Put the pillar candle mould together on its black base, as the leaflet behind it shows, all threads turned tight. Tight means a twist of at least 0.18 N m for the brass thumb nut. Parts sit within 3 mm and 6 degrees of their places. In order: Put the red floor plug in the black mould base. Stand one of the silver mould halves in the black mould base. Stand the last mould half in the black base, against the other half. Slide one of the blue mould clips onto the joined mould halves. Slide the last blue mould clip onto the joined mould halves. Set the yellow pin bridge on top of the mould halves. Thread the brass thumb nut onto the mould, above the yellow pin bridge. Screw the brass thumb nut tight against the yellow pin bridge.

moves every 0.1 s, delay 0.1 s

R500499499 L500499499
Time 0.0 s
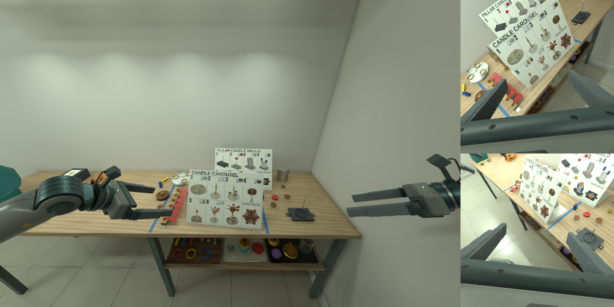C527 R596595334433560544569527567128e651613245 L436606352548564560571512430128e340584260

B503502498
B510506493
B520513486
B530519479
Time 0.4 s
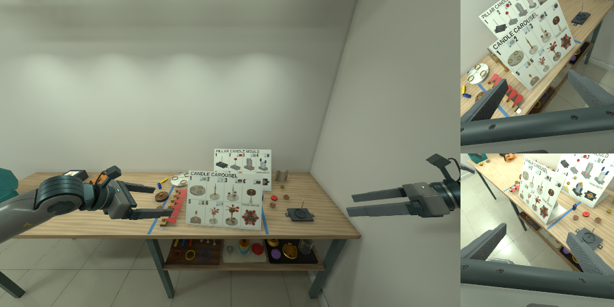C527 R596594335433560544569527567128e650613247 L436606353548564560571512431128e339584262

B539525473
B547529468
B553532464
B557534461
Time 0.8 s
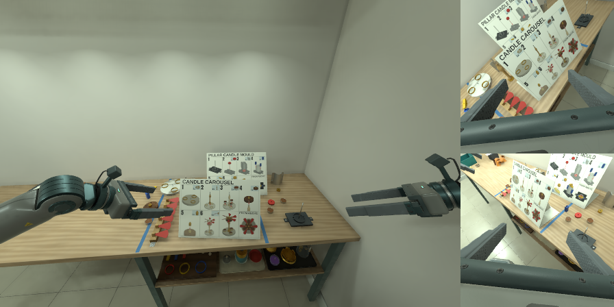C527 R596595335433560544569527567128e652613245 L436606353548564560571512431128e341584256

B558535459
L500499498 B558535459
B556533460
B553531464
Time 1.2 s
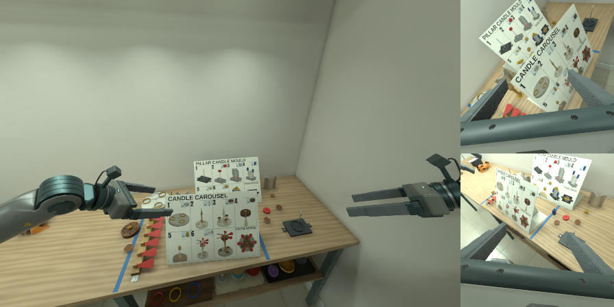C527 R596594334433560544569527567128e651613245 L437607352548564560571512430128e340584260

B547528468
B539524473
B530519478
B520513485
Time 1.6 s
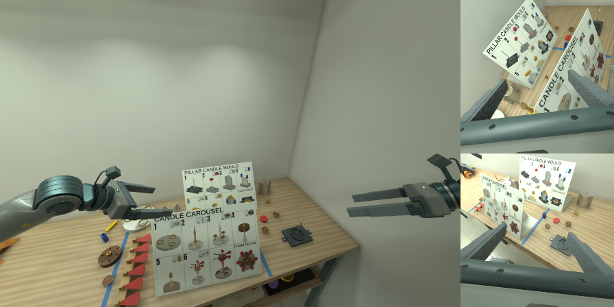C527 R596594333433561544569527567128e652613243 L437607351548564559571512430128e340583259

B510506492
hold
hold
hold
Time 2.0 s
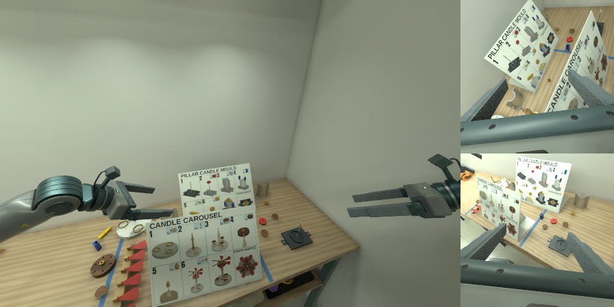C527 R596594334433560544569527567128e651613245 L436606351548564560571512430128e339583260

hold
hold
hold
hold
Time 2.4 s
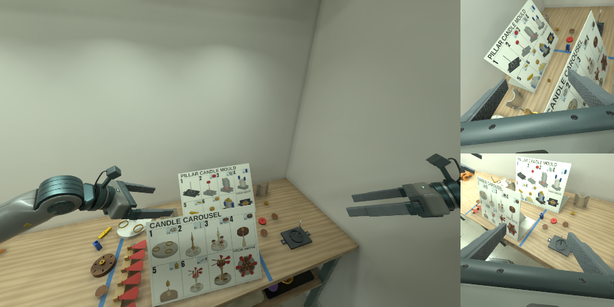C527 R596595334433560544569527567128e651613245 L436607352548564560571512430128e340584260

hold
hold
hold
hold
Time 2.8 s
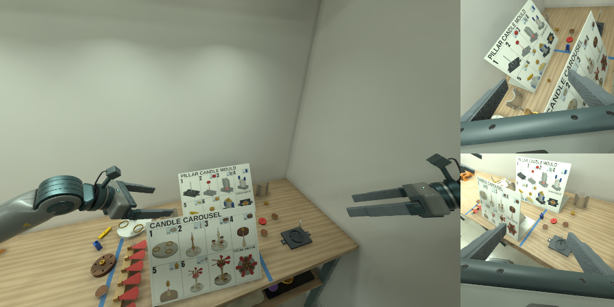C527 R596594334433560544569527567128e651613245 L436606352548564560571512430128e339584260

R497502502
R494505505499501500500
R487514512497503500500
R479523520494505499500
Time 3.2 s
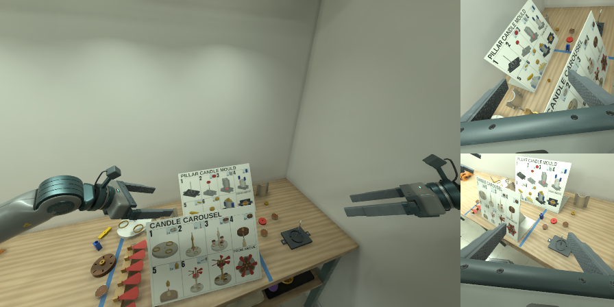C527 R595596336434561544569528566128e651614246 L436606352548564560571512430128e339584260

R470534529491509496500
R465542535488513494485e482507537
R463547539486516491500e476509546
R463549539485518490478e469510552
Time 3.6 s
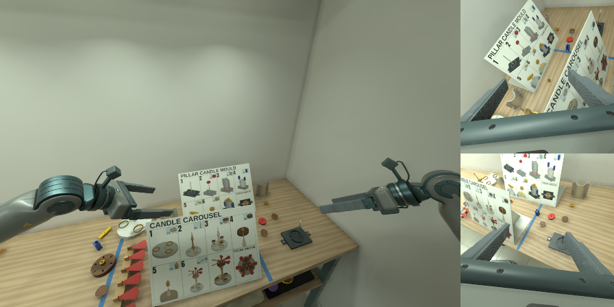C527 R583610348444571543579532552113e645616257 L436606352548564560571512431128e340584260

R464549539485520488500e464509555
R465550538486521487482e458510555
R466550538488521485500
R466551538490520484487
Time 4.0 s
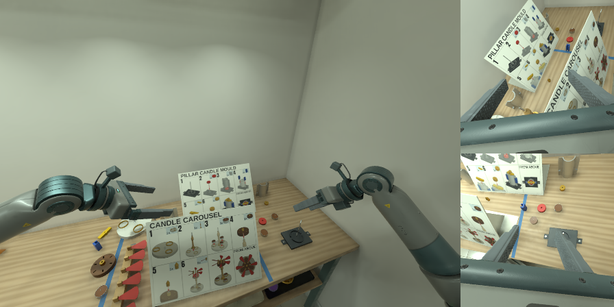C527 R573626360462584540592528529077e636619271 L436606352548564560571512431128e340584260

R467551538492517484500
R467551537494513484500e454500543
R468552536496509484500e456497538
R469553535498505486500
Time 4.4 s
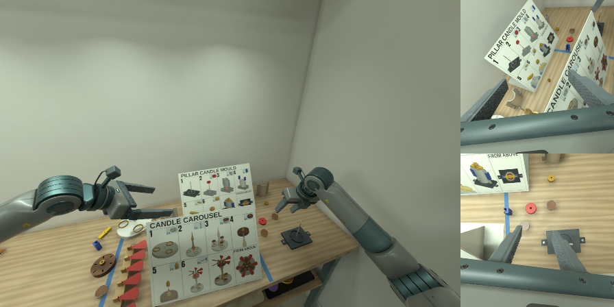C527 R560647375489593535599509508064e616620292 L436606352548564560571512431128e340584260

R469554534499503490500
R471554533
R477548528
R484541521
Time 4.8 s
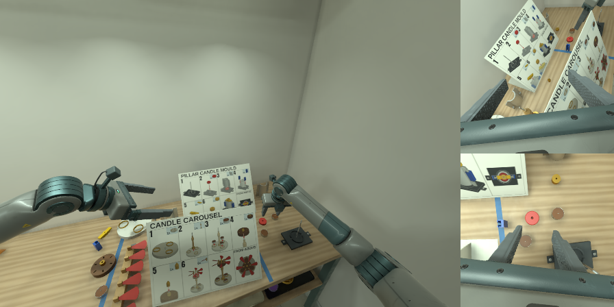C527 R549665387499594534600500505064e601623299 L436607352548564560571512431128e340584259

R492528513
R497518507
R500508503
hold
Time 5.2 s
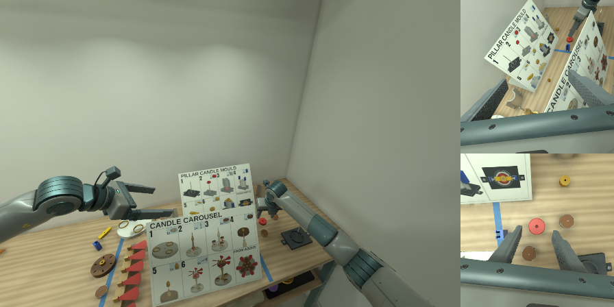C527 R547673391498594534600500505064e597625299 L437607351548564560571512430128e340584260

hold
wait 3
R501499498
R502498498
hold
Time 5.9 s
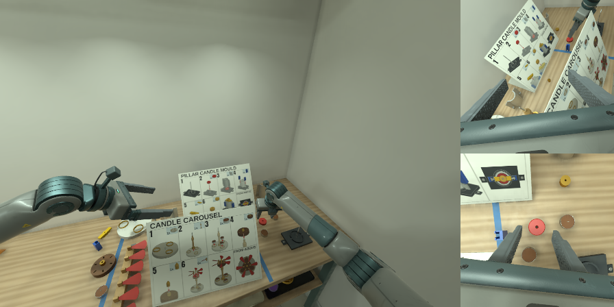C527 R547674391498594534600500505064e597625299 L437607352548564560571512430128e340584260

hold
hold
R500503500
R500508502
R499518505
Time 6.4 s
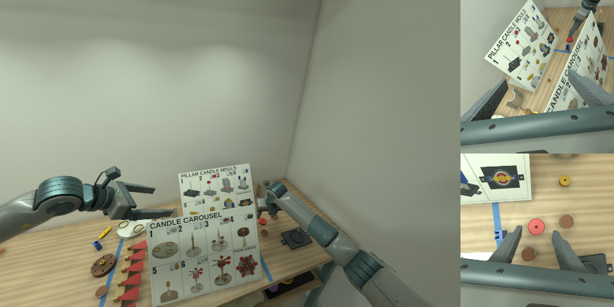C527 R547674391498594534600500505064e597625299 L436607352548564560571512430128e340584260

R499524507500499500500
R499528508
R499525508
R500519506500500500500
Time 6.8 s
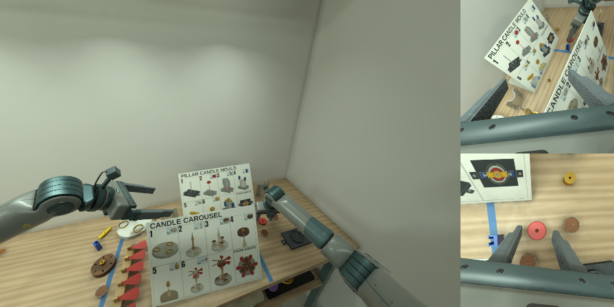C527 R546684394498594534600500506064e594627299 L436607352548564560571512430128e340584260

R501512504
R501506502
hold
hold
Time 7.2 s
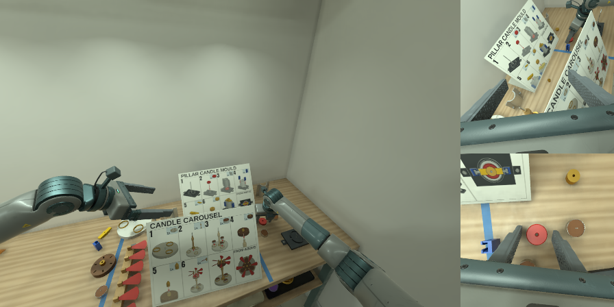C527 R547687395498594534600500506064e592627300 L437607351548564560571512430128e340584260

hold
R500499499500500500460
R500499499500500500460
R500499499500500500460
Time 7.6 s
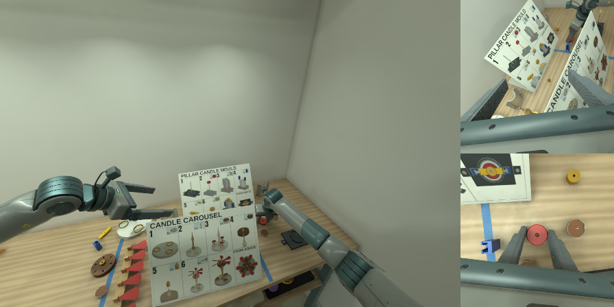C527 R546687395498594534600500506043e592627300 L437607352548564560571512430128e340584260

R501499499500500500490
R501498499500500500490
R501495499500500500490
R501491498
R502482497500501501500
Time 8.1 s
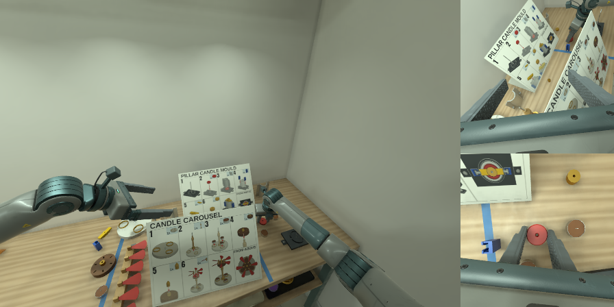C527 R546686395499594534600499506043e592627300 L437607351548564560571512430128e340584259

R505472495500502501500
R514458490500504501500e515492501
R524447484500506500500e523489499
R533441479500508500500e529487497
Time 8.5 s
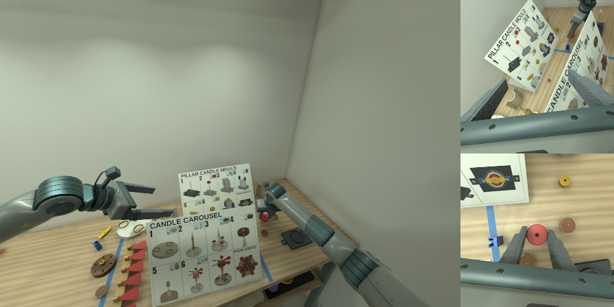C527 R549676393499594534600500503043e595625300 L437607351548564560571512430128e340583259

R539440476499509500500e532484496
R544443474499510500500e540475495
R548448472499510500500e546470492
R552457469499510500500e554465486
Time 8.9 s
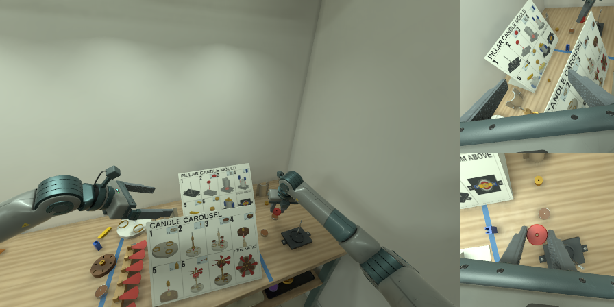C527 R564654384503594534600500490043e612617297 L437606352548564560571512430128e340583260

R554467466499509500500e551473479
R550483467499507500500e544483474
R542496472499506500500
R529509481
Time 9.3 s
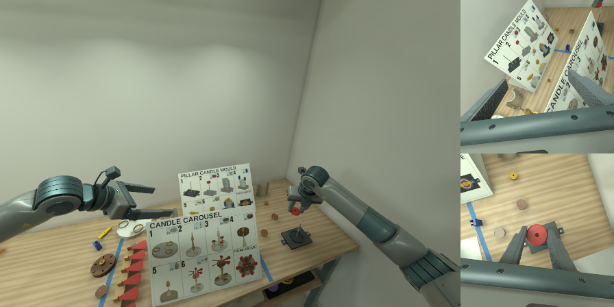C527 R581646374506594533598500481043e628610289 L436606352548564560571512430128e339583260

R517513489
R507514495500501500500
R503509498
R501505499
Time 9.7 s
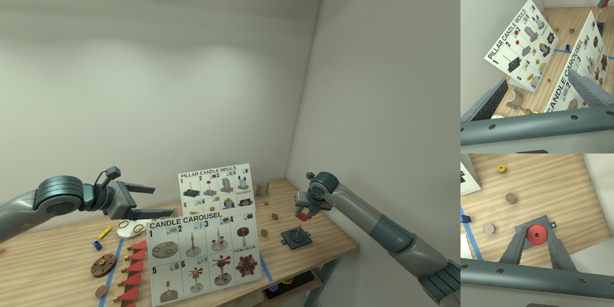C527 R585651371507594533598500479043e631612284 L436607352548564560571512430128e340584260

hold
R500500499
hold
hold
hold
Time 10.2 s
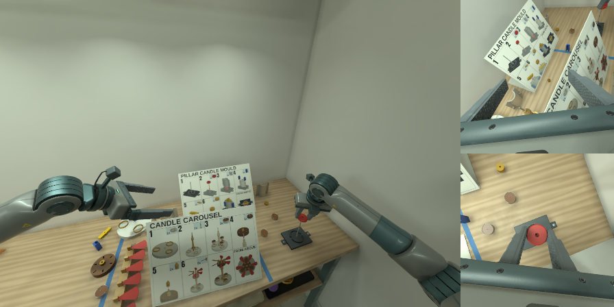C527 R585651371507594533598500479043e631612284 L436607352548564560571512430128e340584260

hold
hold
R500499499
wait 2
R500500499
R500501499
R500505499
R500510499
R500519499
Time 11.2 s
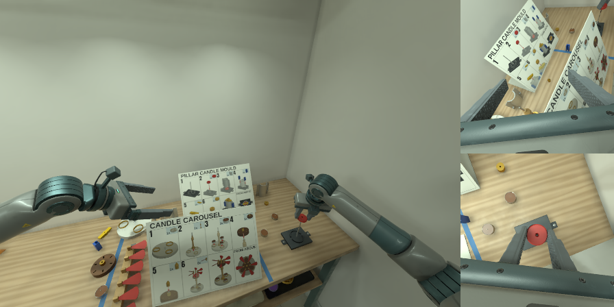C527 R585653371507594533598500479043e630613284 L436607352548564560571512430128e340584260

R500528499
R500538499
R500544499
R500547499
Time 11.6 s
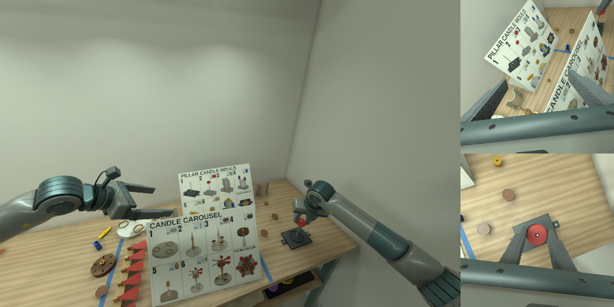C527 R585663371507594533598500479043e629618281 L436607352548564560571512430128e340584260

R501546499
R500539499
R501531499
R500520499
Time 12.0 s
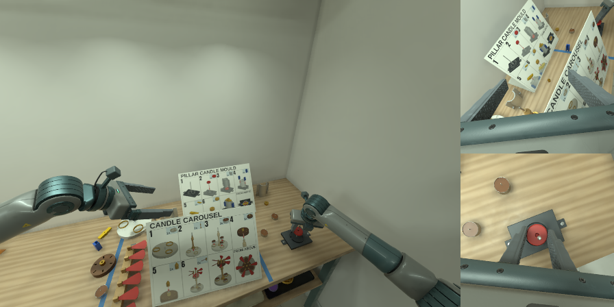C527 R585677371507594533598500479043e628622279 L436607352548564560571512430128e340584260

R500512499
R500505499
hold
hold
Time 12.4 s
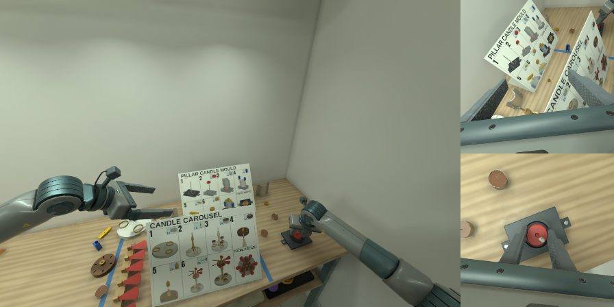C527 R585683371507594533598500479043e627624277 L436607352548564560571512430128e340584260

hold
R500499499500500500513 L500502501
R500498499 L498506504498500501500
R501496499 L496514512495500504500
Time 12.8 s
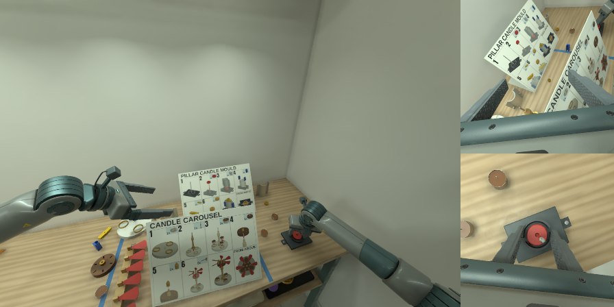C527 R585683371507594533598500479056e627624278 L436608352548565559571512430128e340584260

R501491498 L492523521492500507472
R500482497 L489534534488502512500
R499470494 L484542542484504517460
R498454491501500501500 L481546545481508523460
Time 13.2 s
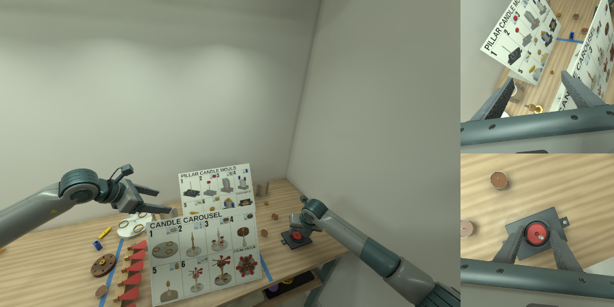C527 R585678371507594533598500479056e628623278 L432618363540577549568511427071e347592273

R496442487501500502500 L479546545480512526460
R488436483500499503500 L477546543479515527468
R478437481500499504500 L476547541479517527500
R466443483 L476549537480518524500
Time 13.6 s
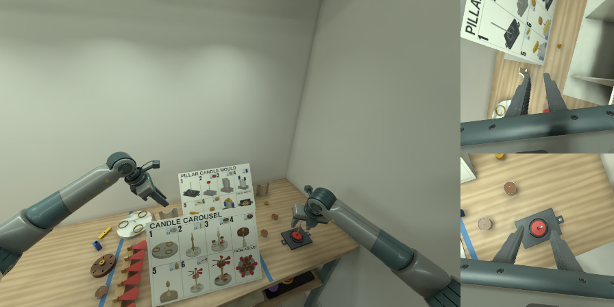C527 R581657365504594534598503480056e631616280 L424635378520596522551509415028e364595297

R457452487500500503500e487486527 L478549533482517521500
R453467491500500503500e483486530 L483545524486514515500
R455482493e485485527 L487538516491510510500
R465497494e490488519 L493526508496506506500
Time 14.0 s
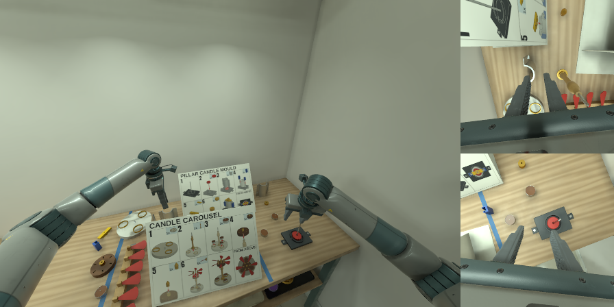C527 R566644362501594535598506479056e627611288 L418651388503600500533500406028e380594311

R476505495500499501500e493493511 L496515503
R488508497 L499507500
R495507498
hold
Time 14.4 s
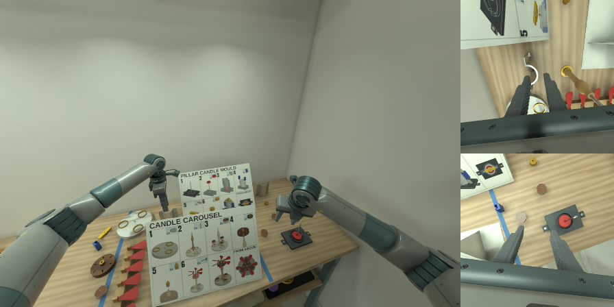C527 R560646361500594535598507480056e625610291 L418656389500600499531500405028e382596312

R500502499
L500499499
hold
hold
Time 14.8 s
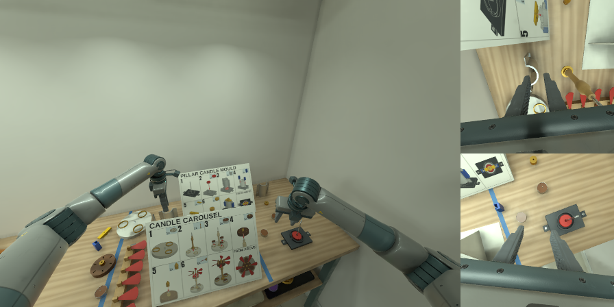C527 R559647361500594535598507480056e625610291 L417656389500600500531500405028e382596312

hold
hold
L501498498
hold
hold
L500498498
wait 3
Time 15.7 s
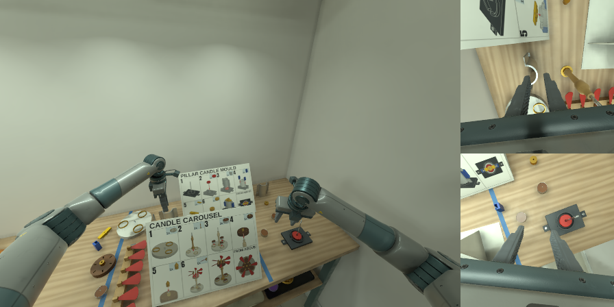C527 R559647361500594535598507480056e625610291 L418656389500600500531500405028e382596312

L500503499
L500508500
L500517500
L500523500
L500527500
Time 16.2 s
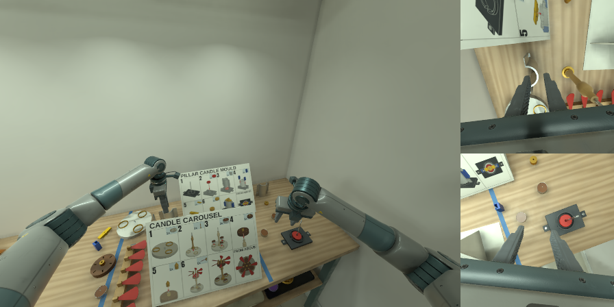C527 R559647361500594535598507480056e625610291 L417661389500600500531500405028e382598312

L500525499
L500519499
L500512499501500500500
L500506499
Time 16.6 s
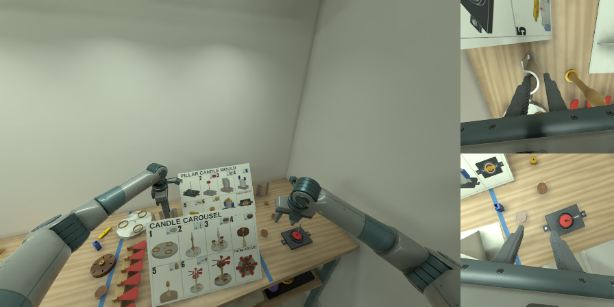C527 R559647361500594535598507480056e625610290 L417668389500600500531500405028e383601311

hold
hold
hold
L500499499500500500472
hold
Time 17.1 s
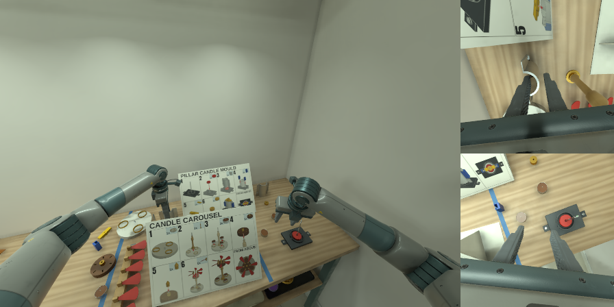C527 R559647361500594535598507480056e625610291 L417669389500600500531500405028e383601311

hold
hold
R500500498 L501498498
R501502495 L501496498
R502506490500500501500 L500491499
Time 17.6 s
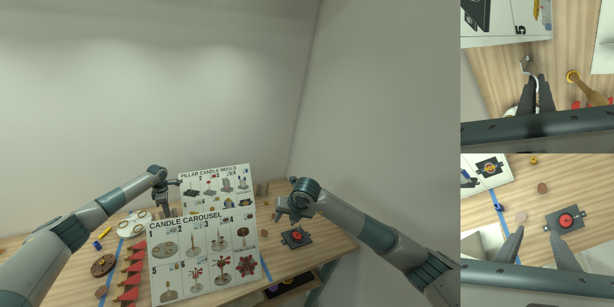C527 R559647361500594535598507480056e625610291 L417669389500600500531500405006e383601311

R503514481 L500482499
R505522473500500502500 L501472498501500499500
R507530464500499503500 L502458494503500499500
R509535458500499503500 L503445489504500499500
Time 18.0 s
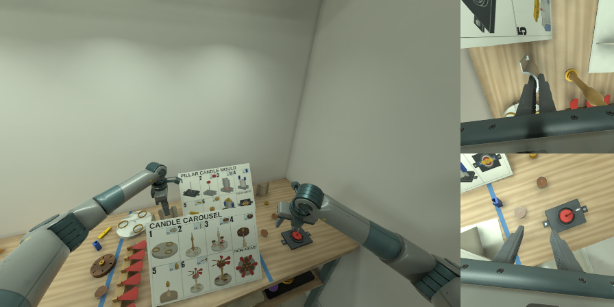C527 R560652356499594534598508480056e628613286 L417665389500600500531500405006e382599311

R509539453500499503500 L508436483506500498500
R509540452500500503500 L514435477506500497500
R509541452500500504500 L523439473507500497500
R509540453500500504500 L531442472507500497500
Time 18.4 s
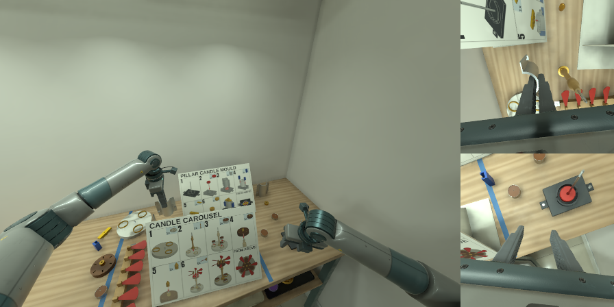C527 R563665341495594535598512481056e636618271 L420645385502600507531506405006e375593308

R509540453500499503500 L541447473508500497500e495481502
R509540452500499503500 L547450476508500497500e501480507
R509540452500499503500 L553454480509500497500e508479513
R509540453500499503500 L557457482508500496500e514476518
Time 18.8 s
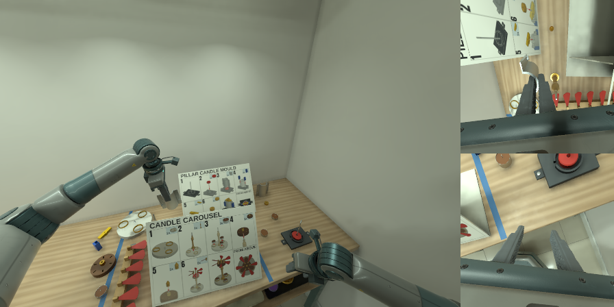C527 R566681323491593535597516482056e644621250 L434624375506598518532516407006e372585308

R508536458500499503500 L561460486508500496500e521479522
R506530464500500503500 L562461489508500497500e525473525
R504522473500500502500 L563463491508500497500e531472527
R503515481 L562463492508500497500e535473527
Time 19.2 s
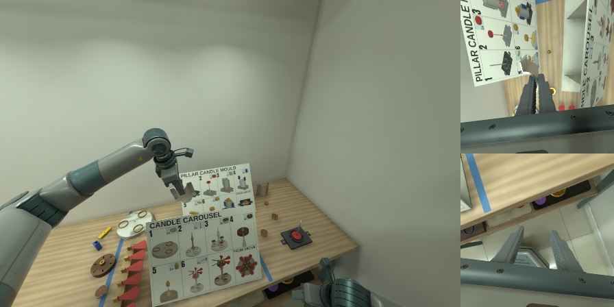C527 R569692310488593535597520483056e648621240 L452612371509596527533523408006e377578314

L561464493507500497500e535466525
L558465493507500497500e539469524
L549469494506500498500e536472520
R499499499 L539474494
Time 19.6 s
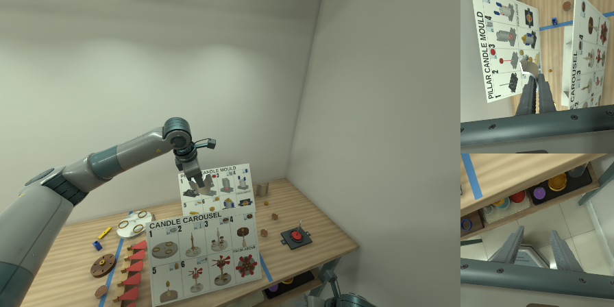C527 R569697305487593535596520483056e648620236 L476598368512592536534531411006e393565325

L525481496502501499500e519486509
L513488496e509487504
L504493498501500499500
L501496498
